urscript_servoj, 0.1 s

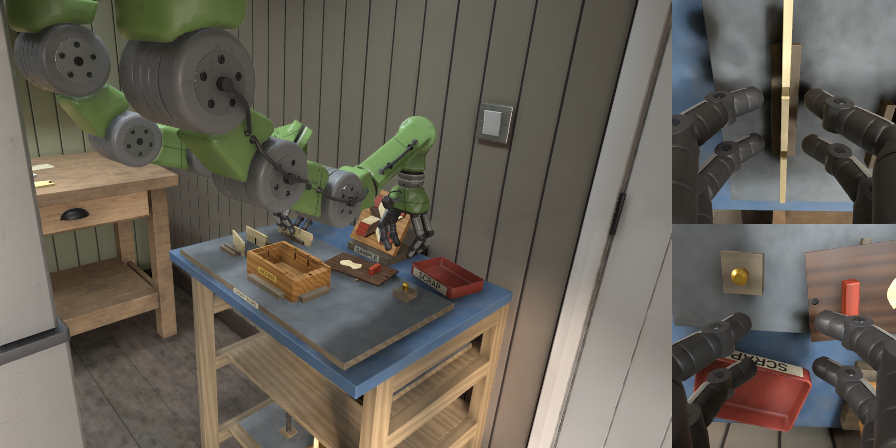R joints -6 42 12 54 126 140 41, 650 -134 919, 0 0 -100, -3 100 0, 41, tips 18 -29 147, 18 29 147, -18 29 147, -18 -29 147. L joints 4 34 27 36 140 119 132, 648 239 859, 0 0 -100, -100 6 0, 26, tips 18 21 147, 18 -22 147, -18 -22 147, -18 22 147. Torso joints 716. Base. Camera -212 -707 1347, 69 63 -35, 69 -72 5
servoj([-0.1129, 0.7304, 0.2176, 0.9508, 2.2018, 2.4355, 0.7140]) # right
rq_move(171) # right
set_thumb([0.018, -0.029, 0.147]) # right
set_index([0.018, 0.029, 0.147]) # right
set_middle([-0.018, 0.029, 0.147]) # right
set_ring([-0.018, -0.029, 0.147]) # right
servoj([0.0742, 0.5933, 0.4697, 0.6244, 2.4408, 2.0768, 2.3045]) # left
rq_move(202) # left
set_thumb([0.018, 0.021, 0.147]) # left
set_index([0.018, -0.022, 0.147]) # left
set_middle([-0.018, -0.022, 0.147]) # left
set_ring([-0.018, 0.022, 0.147]) # left
set_torso([0.716])
set_base([0.000, 0.000, 0.0000])

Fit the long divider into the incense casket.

servoj([-0.1129, 0.7296, 0.2183, 0.9515, 2.2012, 2.4365, 0.7133]) # right
rq_move(170) # right
set_thumb([0.018, -0.029, 0.146]) # right
servoj([0.0738, 0.5876, 0.4678, 0.6289, 2.4437, 2.0713, 2.3073]) # left
rq_move(219) # left
set_thumb([0.018, 0.016, 0.147]) # left
set_index([0.018, -0.017, 0.147]) # left
set_middle([-0.018, -0.017, 0.147]) # left
set_ring([-0.018, 0.017, 0.147]) # left
